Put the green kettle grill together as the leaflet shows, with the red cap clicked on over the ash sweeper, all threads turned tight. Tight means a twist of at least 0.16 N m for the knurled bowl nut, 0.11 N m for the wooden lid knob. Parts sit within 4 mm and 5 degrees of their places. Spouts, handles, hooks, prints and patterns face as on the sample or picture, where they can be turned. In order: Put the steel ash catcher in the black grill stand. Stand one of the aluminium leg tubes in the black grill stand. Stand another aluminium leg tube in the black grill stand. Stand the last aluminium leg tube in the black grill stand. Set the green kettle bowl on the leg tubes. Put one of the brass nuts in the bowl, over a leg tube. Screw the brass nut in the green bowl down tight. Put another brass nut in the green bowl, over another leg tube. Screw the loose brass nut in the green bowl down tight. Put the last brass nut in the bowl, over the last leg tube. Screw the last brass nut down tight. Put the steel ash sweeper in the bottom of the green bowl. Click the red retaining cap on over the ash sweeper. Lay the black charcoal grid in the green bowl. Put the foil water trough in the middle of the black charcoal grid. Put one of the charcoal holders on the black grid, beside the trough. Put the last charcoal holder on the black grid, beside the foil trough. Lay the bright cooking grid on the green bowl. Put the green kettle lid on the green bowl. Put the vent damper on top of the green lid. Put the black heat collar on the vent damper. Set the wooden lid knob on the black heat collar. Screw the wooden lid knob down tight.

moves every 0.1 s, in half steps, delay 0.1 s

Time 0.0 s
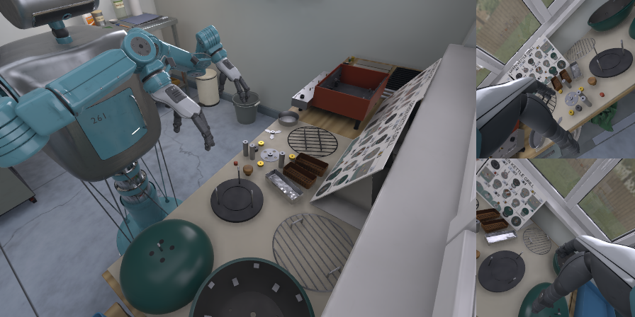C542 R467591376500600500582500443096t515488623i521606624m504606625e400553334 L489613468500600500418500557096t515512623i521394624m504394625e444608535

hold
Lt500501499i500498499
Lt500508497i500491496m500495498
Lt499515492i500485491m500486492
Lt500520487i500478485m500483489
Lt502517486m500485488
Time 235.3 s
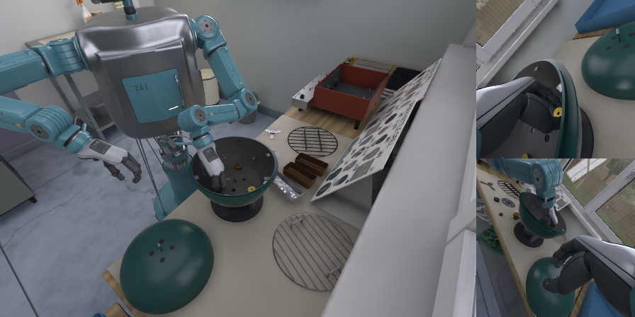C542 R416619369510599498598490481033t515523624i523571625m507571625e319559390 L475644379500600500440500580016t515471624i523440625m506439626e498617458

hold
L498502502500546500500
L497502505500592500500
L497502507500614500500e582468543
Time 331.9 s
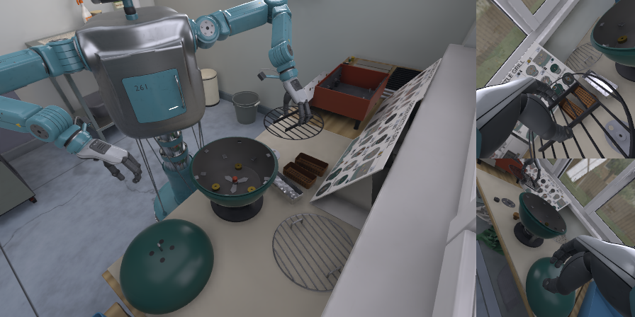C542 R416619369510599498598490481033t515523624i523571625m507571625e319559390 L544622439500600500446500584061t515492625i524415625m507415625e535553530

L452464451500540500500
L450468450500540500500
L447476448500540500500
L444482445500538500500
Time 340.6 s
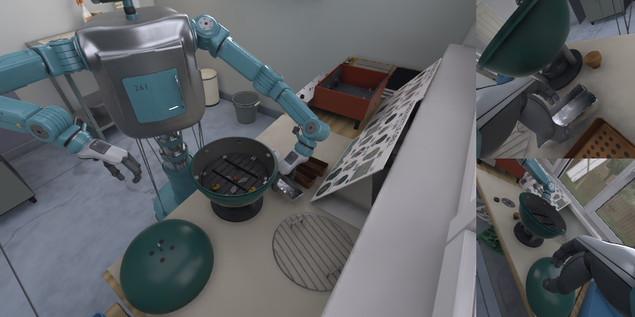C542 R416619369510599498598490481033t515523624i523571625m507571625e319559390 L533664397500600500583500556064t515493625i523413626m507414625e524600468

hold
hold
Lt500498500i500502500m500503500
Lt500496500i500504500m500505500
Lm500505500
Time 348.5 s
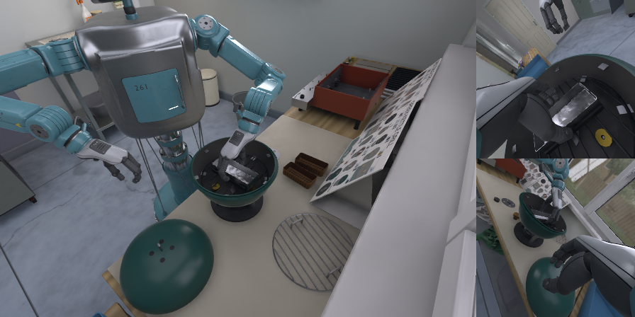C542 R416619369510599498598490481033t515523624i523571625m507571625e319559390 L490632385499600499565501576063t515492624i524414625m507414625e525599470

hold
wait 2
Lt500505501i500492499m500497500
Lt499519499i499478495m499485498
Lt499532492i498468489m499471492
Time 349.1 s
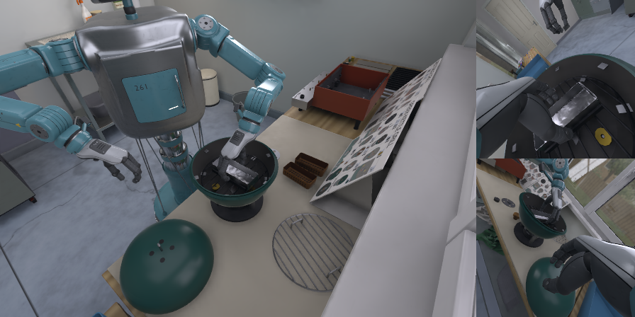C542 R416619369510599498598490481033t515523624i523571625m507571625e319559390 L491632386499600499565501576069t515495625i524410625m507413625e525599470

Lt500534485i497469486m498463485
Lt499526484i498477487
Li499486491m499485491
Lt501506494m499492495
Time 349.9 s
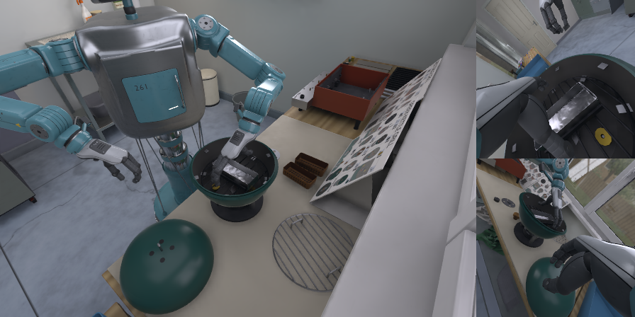C542 R416619369510599498598490481033t515523624i523571625m507571625e319559390 L491632386499600499565501576096t515536606i521370607m504370608e525599470

L513466503500494500500t500495505i500506505m500505505
L528454508500486500500m500505505
L553450515500474500500t500497504i500504504m500505504
L576454520500462500500t500497503i500502502m500503502
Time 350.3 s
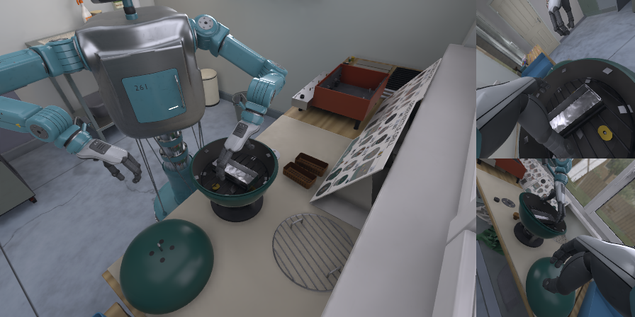C542 R416619369510599498598490481033t515523624i523571625m507571625e319559390 L496623387499600499557502582096t515532611i521376612m504375613e529595473

L594468526502450500500t500499500i500502501
L601480528502444500500t500500499i500501500
L601496530500442500500i500502501m500501500
L597510531500442500500t500499500i500502501
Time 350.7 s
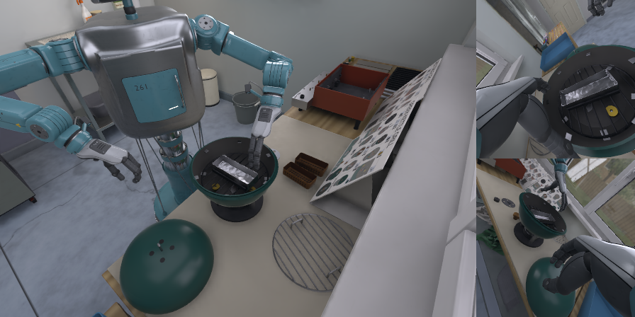C542 R416619369510599498598490481033t515523624i523571625m507571625e319559390 L514619392500600499527501596096t515531611i521378613m504376614e533592481

L590524533502440500500t500499501
L584538534502440500500e512490551
L576552536500440500500
L570564537500442498500
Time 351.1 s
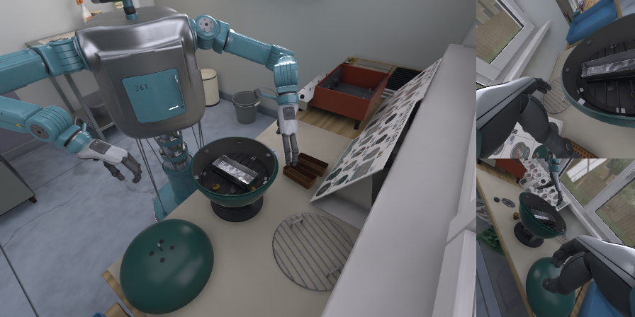C542 R416619369510599498598490481033t515523624i523571625m507571625e319559390 L535626400500600500479500598096t515530613i521379614m504377614e537589495

L564572537502446500500i500498499m500499500
L561574535502448500500
L555572533500454500500
L548566530500460500500
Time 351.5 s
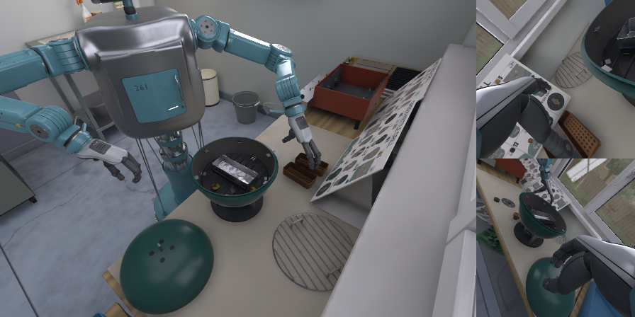C542 R416619369510599498598490481033t515523624i523571625m507571625e319559390 L546639406500600500448499585096t515530613i521378613m504376614e536592500

L536556525500470500500
L524544517500480500500
L514528509500488498500
L507514505
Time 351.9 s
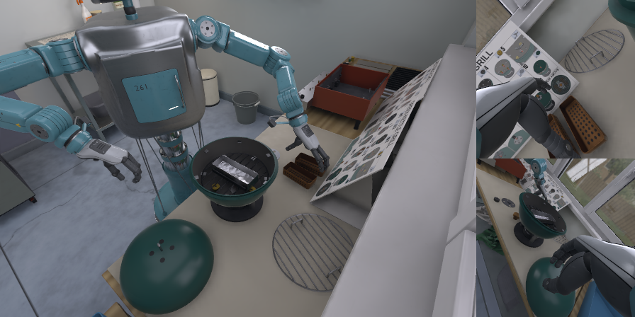C542 R416619369510599498598490481033t515523624i523571625m507571625e319559390 L553651411500600500431500573096t515530613i521378613m504376614e535596502

L504504501502498500500
hold
hold
hold
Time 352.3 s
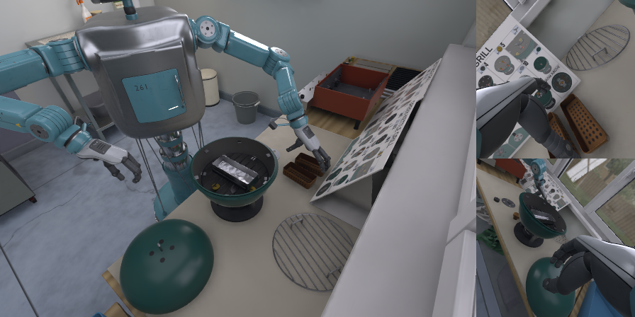C542 R416619369510599498598490481033t515523624i523571625m507571625e319559390 L554651411500600501431499572096t515530613i521378613m504376614e534596502

L498500500
hold
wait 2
L500504498
L498508498
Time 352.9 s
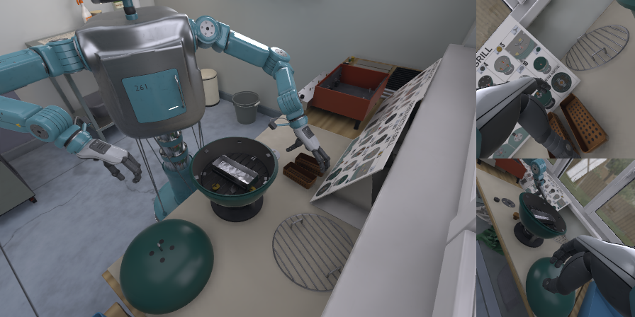C542 R416619369510599498598490481033t515523624i523571625m507571625e319559390 L554651411500600501431499572096t515530613i521378613m504376614e534596502

L493514495
L490520494498500500500
L488526494
L488530494
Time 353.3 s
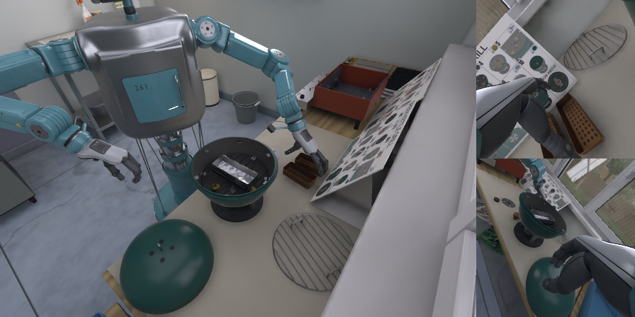C542 R416619369510599498598490481033t515523624i523571625m507571625e319559390 L552655410499600500431500572096t515530613i521378613m504376614e533598501

L490536494
L493540495500498498500
L496540499
L498538500500500500500
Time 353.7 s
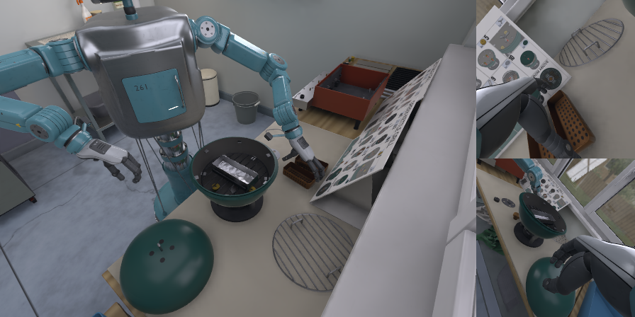C542 R416619369510599498598490481033t515523624i523571625m507571625e319559390 L550663409500600500430500572096t515530613i521378613m504376614e531602499

L500526500
L500516500
hold
hold
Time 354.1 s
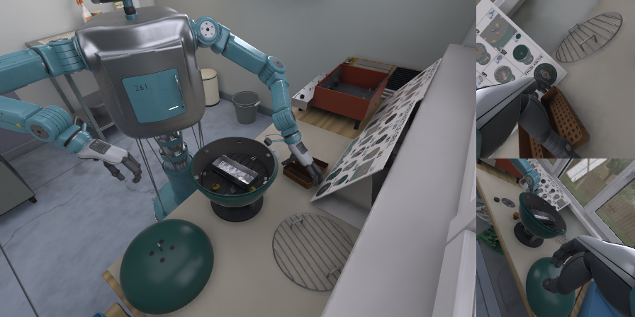C542 R416619369510599498598490481033t515523624i523571625m507571625e319559390 L550667409500600500430500572096t515530613i521378613m504376614e530604499

hold
Lt500496503i500504504m500505504
hold
Li500505504m500506504
Lt500503498i500508505m500506504
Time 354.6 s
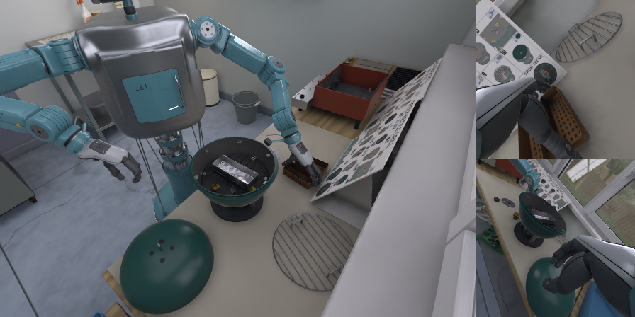C542 R416619369510599498598490481033t515523624i523571625m507571625e319559390 L550667409500600500430500572096t515526615i521381617m504381618e530604499

Li500507504m500506503
Li500502500m500505503
Li500500499m500505503
Lm500504503
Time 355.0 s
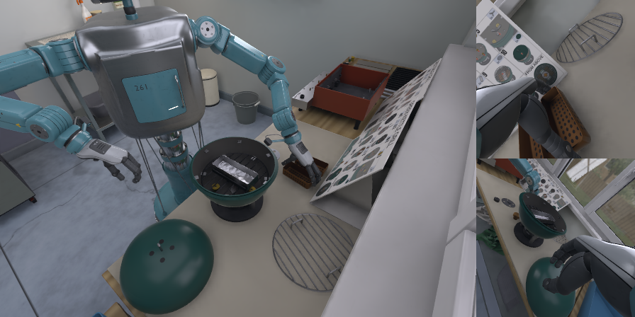C542 R416619369510599498598490481033t515523624i523571625m507571625e319559390 L551667409500600500430500572096t515530613i521386619m504387622e530604499

Li500498500m500505503
Lt500498501i501500500m500501500
Lt500494503i500503501m500501499
Lt500492505i500506502m500502500
Lt500494503m500504500
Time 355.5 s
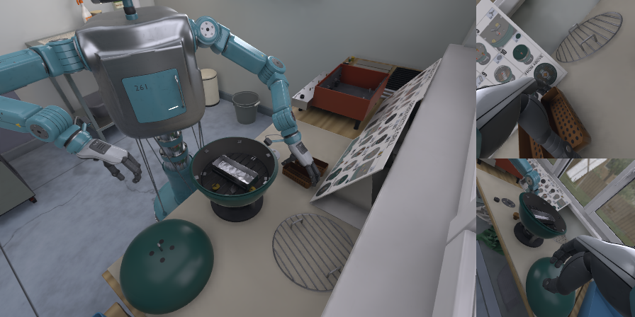C542 R416619369510599498598490481033t515523624i523571625m507571625e319559390 L550667409500600500430500572096t515527614i521386619m504389623e530604499

Lt500494503i500506503m500508502
Lt499495502i500507504m500510503
hold
Lt498497501i500508503
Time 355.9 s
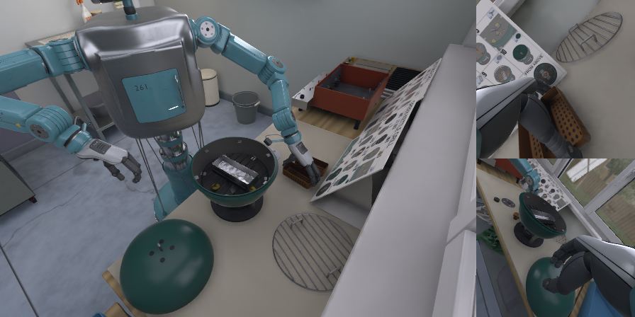C542 R416619369510599498598490481033t515523624i523571625m507571625e319559390 L550667409500600500430500572096t516523617i521386620m504389624e530604499

hold
L500496500
L500486500
L498462502t497498500
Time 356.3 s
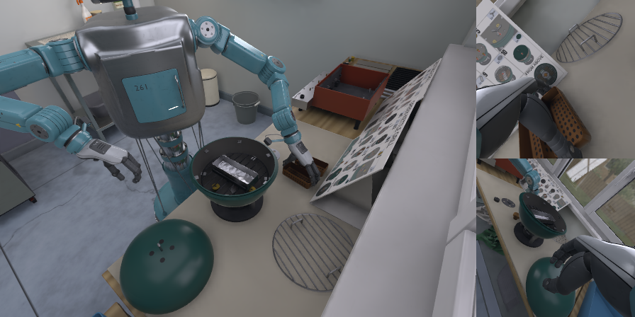C542 R416619369510599498598490481033t515523624i523571625m507571625e319559390 L550666409500600500430500572096t516522617i521387620m504389624e530604499

L497440503
L490418502500498500500e521462510
L482404502
L473394498500498500500
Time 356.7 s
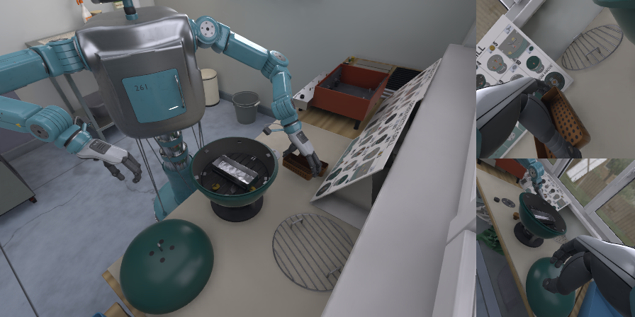C542 R416619369510599498598490481033t515523624i523571625m507571625e319559390 L548650410500600500430501571096t515522617i521387620m504389624e534597501

L468392493500498500500
L460392488500496502500
L458396485500496502500
L448404479500496500500
